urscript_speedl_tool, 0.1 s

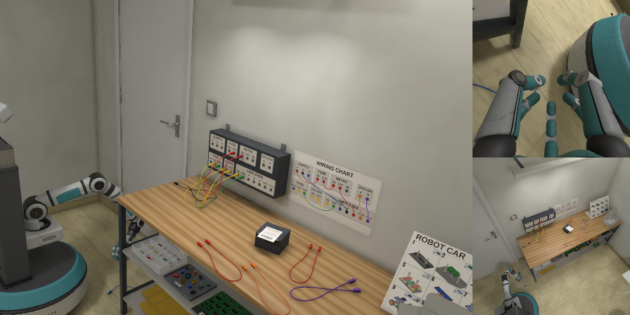R -610 1470 2044, -29 65 -71, -81 23 54, 43, tips 0 -29 147, 28 -9 146, 17 24 146, -17 24 147, -28 -9 147. Base. Camera 1688, 3 34 94, 100 -9 0

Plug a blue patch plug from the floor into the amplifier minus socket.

speedl(in_tool([-0.054, 0.017, 0.058, 0.00, 0.00, 0.00]), a=5)
rq_move(186)
set_thumb([0.000, 0.000, 0.000])
set_index([0.000, 0.000, 0.000])
set_middle([0.000, 0.000, 0.000])
set_ring([0.000, 0.000, 0.000])
set_little([0.000, 0.000, 0.000])
set_base([0.000, 0.000, 0.00])
